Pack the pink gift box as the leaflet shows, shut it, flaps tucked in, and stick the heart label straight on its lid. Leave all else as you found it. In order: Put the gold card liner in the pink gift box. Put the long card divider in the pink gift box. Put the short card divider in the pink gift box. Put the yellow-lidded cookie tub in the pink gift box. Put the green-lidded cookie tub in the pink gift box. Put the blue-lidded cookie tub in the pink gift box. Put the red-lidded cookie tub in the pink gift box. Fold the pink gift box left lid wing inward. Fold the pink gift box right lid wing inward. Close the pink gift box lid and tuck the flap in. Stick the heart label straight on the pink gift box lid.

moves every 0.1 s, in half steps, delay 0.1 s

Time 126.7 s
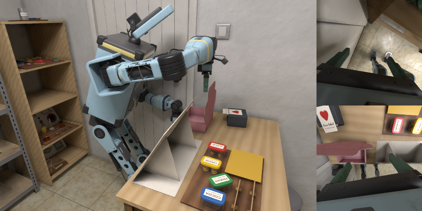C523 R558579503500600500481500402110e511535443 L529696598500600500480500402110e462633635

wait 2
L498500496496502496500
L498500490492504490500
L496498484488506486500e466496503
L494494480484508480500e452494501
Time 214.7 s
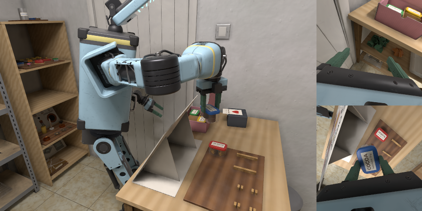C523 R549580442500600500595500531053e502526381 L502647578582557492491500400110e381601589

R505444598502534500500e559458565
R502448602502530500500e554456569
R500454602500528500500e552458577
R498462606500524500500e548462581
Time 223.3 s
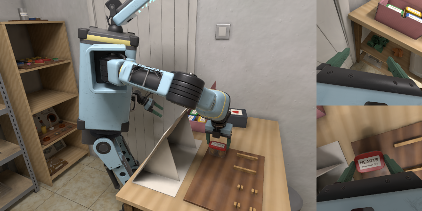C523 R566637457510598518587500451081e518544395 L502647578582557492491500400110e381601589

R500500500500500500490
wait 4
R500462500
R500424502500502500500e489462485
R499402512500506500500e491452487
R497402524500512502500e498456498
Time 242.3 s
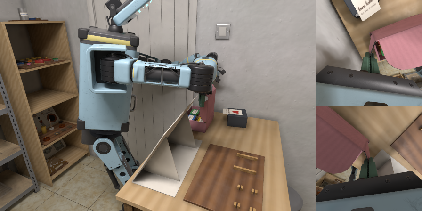C523 R554607507500600500540500408002e535545432 L580605566501600500415501447002e509570589

R495502520500536498500 L490502499498474498500
R495502522500536498500 L490502499498474498500
R495502520500536496500 L490502497496474496500
R493504520500536494500e501496518 L488504495496474496500
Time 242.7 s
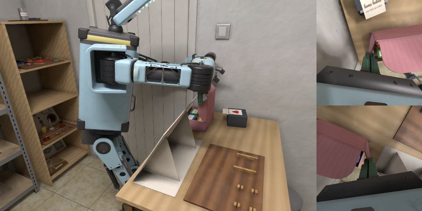C523 R553607511502600499516498401002e536545436 L578606566503600499425501434002e507574590

R493504520500536494500 L486504495494474494500
R493506520500534492500 L486504497494474494500
R491506518501534490500 L484506495492476492500
R491508520499534488500 L484506497493476490500
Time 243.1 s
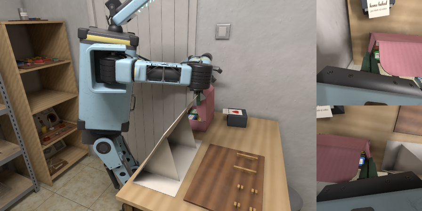C523 R552608516508600496486497401002e536545441 L575606565509600496441502419002e503579591

R489510519499532484500 L482508497491476487500
R487514519499530482500 L480510499489478485500
R483518519497526478500 L478516501487482481500
R479522517495522474500 L476520501485484477500
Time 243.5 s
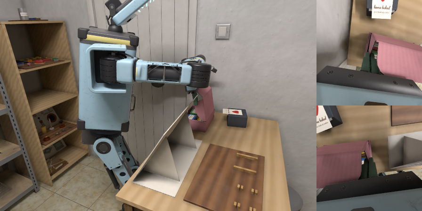C523 R549610520520597490463498407002e537546447 L571609565521597490456500410002e496589594

R475526515494516472500e497504546 L474524503483488475500
R473530511492510469500 L474526503485494473500
R472534506490504471500 L474530503488498471500
R472536504488502471500 L474534503488498471500
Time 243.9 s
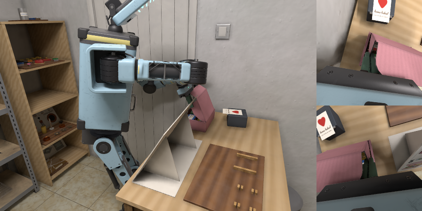C523 R545614523542588480454502411002e536547458 L566613566543588480462497407002e481601598

R474540503488502471500 L476536503488500471500
R476542503487502473500 L480538501488500471500
R480544501487500473500 L482540501488500471500
R482546501487500473500e475534557 L484542499488500471500
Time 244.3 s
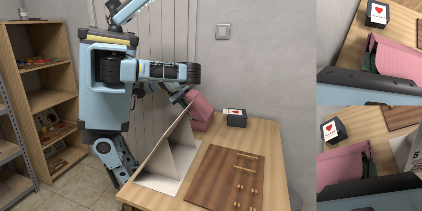C523 R540621524563571471455504411002e533552472 L561620567563572471462496408002e461611602

R486546501487502473500 L488544499488500471500
R488544501489502477500 L492540500487500473500
R492530500495502490500 L496526498495500484500
hold
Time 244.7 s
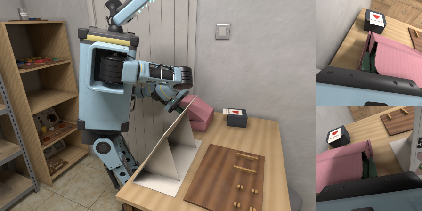C523 R538629524578551464456504410002e526559485 L558628567577552464461495408002e443616602

hold
hold
L500506496502500502514
hold
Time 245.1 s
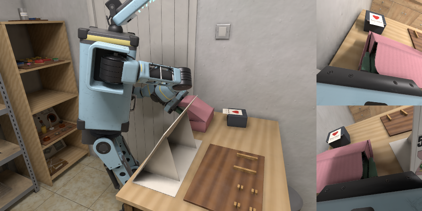C523 R537629524579550464456505410002e525561486 L558628567578552465461495408002e441616602

hold
hold
L498500500
L479486509
L457470522500500502500
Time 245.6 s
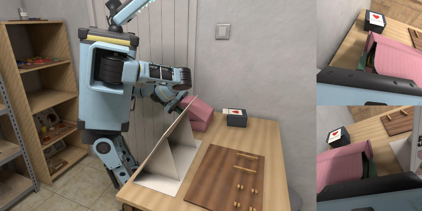C523 R537629524579550464456504410002e525561486 L558628567578552465461496408016e441616602

L440456539
L435448549500502502500
L446438531504506506500
L468430504505510512500
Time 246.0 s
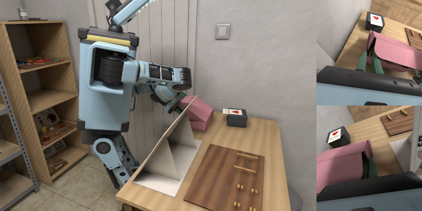C523 R537629524579550464456504410002e525561486 L546619575577553464461495408016e431612611

L498432470509516521500
L523438443511522527540
L540454432511524527540
L546472430509524527540
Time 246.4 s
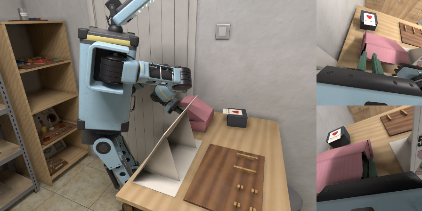C523 R537629524579550464456504410002e525561486 L544605570565565460451495413021e446607617

L550488429507526526540
L554496429507526526540
L554506429507526526528
L556512429505526526500
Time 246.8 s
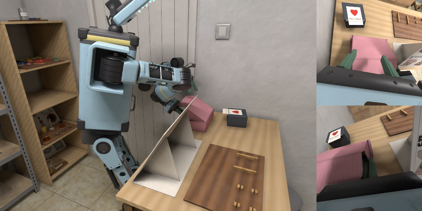C523 R537629525579550464456504410002e525561486 L554601555542578454438489423079e474600610

L554516431503526526500
L550520435503526524500
L544528436503526524500
L536534436501528526500
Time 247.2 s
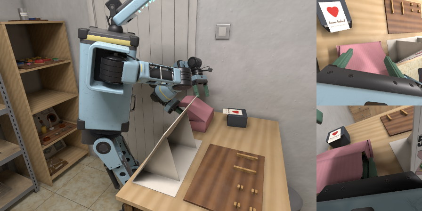C523 R537629525579550464456504410002e525561486 L566605539516586451426477436092e494590597

L521546441499526524500
L505560448499526524500
L490572457497522522500
L484574467497518518500
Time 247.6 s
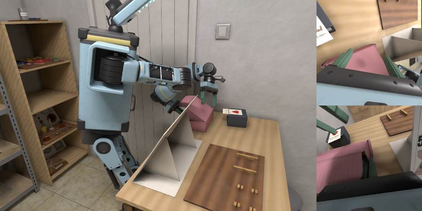C523 R537629525578550464456504410002e525561486 L570615527489586450421462452092e505580580

L485568485498510508500
R498508498504500506514 L490550497
L494530504500500500500
hold
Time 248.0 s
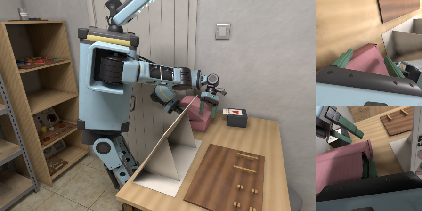C523 R537629525579550464456505410004e525561486 L567628522477584450420455461092e506578573

hold
R498500500
R480488507
R459476512500496502494
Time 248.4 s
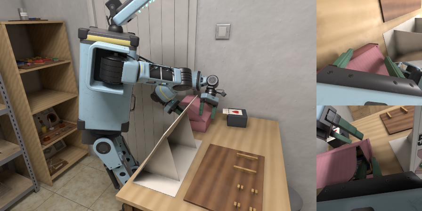C523 R537630524577552464456505411016e525561485 L567629522477584450420455461092e506579573

R454478496500484502500e504486500
R459482472500474500489e515476483
R470470466506472502500e524466469
R479452477512472505500e528454461
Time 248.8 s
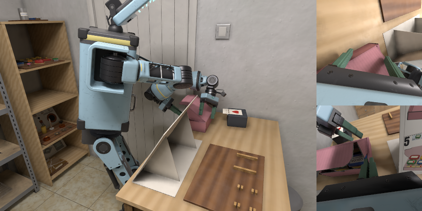C523 R528625523580553473466505406000e526558485 L567629523477584450420455460092e506578573

R488430491520478509500e531440454
R498416506525484513500e529432445
R508424529527484514500e523438449
R517442547527484512500
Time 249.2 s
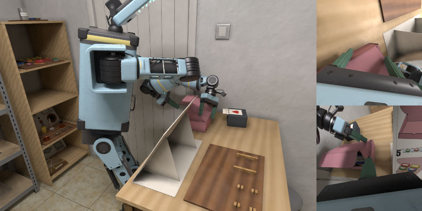C523 R525611521579561495482517403000e533545475 L567629522477584450420455460092e506578572

R526458566527484512500
R532474578527484512500
R534498580525484511500e503500484
R530516574523486511500e502512492
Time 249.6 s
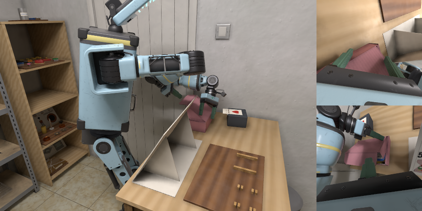C523 R530601534573566518491535407000e535539467 L567629522477584450420455460092e506578572

R518516545516492507500e500512496
Re500508498
hold
R500502500
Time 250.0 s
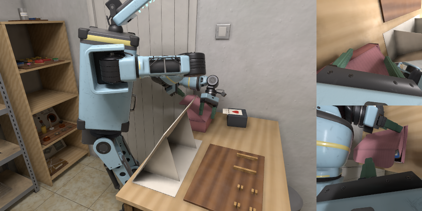C523 R535603544568567530494545411000e535540466 L567629522477584450420455460092e506578573

R500502502
R500514508 L498504506502504500500
R495526514500502500500 L495506512500506500500
R495528516500504500500 L493506510500504500500
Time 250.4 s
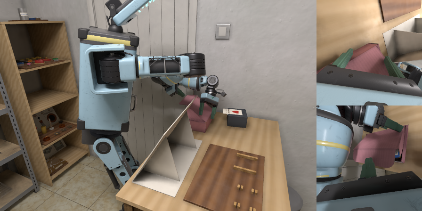C523 R534604545568567530494546411000e535541466 L567629523477584450420455461092e506578572

R495528518
R497530514500502500500
R497530510500502500500e491532512 L500504502
R500530506e494542502
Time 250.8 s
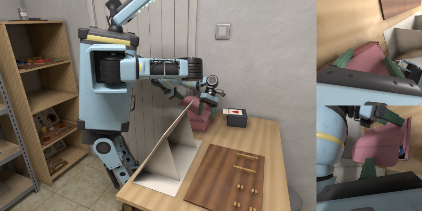C523 R533611548568567529492545411000e534547471 L567630524476583450419454462092e506579573

R502532502e494538498
R504534498
R508532496
R510534495e495532490
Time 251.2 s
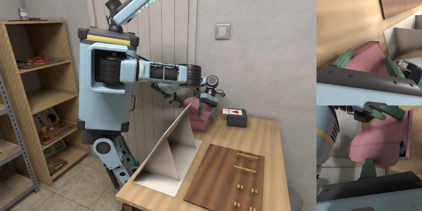C523 R534618549569567528492546411000e533554471 L566630524476584451419454462092e506579573

R512532493e495540482
R519528489e497530480
R521526489
R517516491
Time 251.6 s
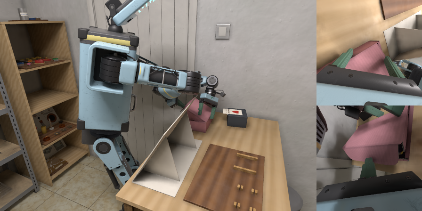C523 R536624548568567529492546411000e532561467 L567630524476584451419455463092e506579573

R508508494498502500500
hold
hold
hold
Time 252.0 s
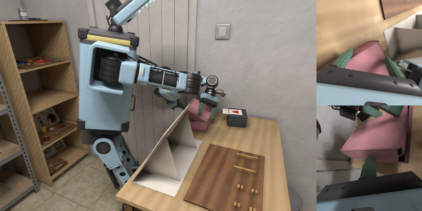C523 R537626547568567528492545411000e532562466 L567630524476584451419455463093e506579573

R504504492 L498504500
R507508486 L498508500
R507510482
R507512482 L498506502
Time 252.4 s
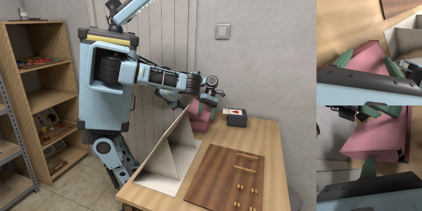C523 R538627546568567528492545411000e532562465 L567631524477584451419455463092e506579573

R511510485
R515510489 L498504502
R508510492 L498508502
R502512498 L498512502
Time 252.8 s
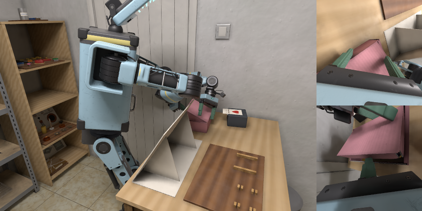C523 R539629543568567528492545411000e532563463 L567631524477584451419455463092e506579573

R498514500 L498516502502500502500
R498512502 L498518502
R500506500
L498512502
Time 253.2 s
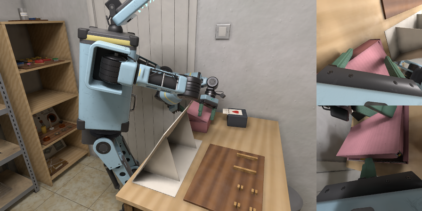C523 R538632544568567528492545411000e531565463 L567632524476583451419455463093e506578572

hold
hold
R500498500 L498512502
R496496502e496508500
R494496504e494514498
